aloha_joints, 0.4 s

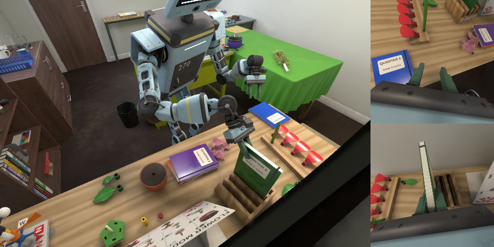R joints 87 39 -58 86 38 -74 -132, 699 -292 248, 67 -10 -73, -14 -99 0, 16. L joints 37 10 -5 123 37 -100 159, 488 163 179, 45 -47 -76, -72 -70 0, 40. Torso joints 447. Base. Camera 819 -727 796, -53 49 -69, 71 71 -4
[0.652, 0.176, -0.084, 2.145, 0.639, -1.753, 2.767, 0.36, 1.518, 0.674, -1.019, 1.496, 0.656, -1.288, -2.299, 0.14, 0.447, 0.000, 0.000, 0.000]

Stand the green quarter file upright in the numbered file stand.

[0.652, 0.176, -0.085, 2.144, 0.639, -1.752, 2.767, 0.36, 1.489, 0.656, -1.032, 1.445, 0.627, -1.228, -2.299, 0.00, 0.447, 0.000, 0.000, 0.000]
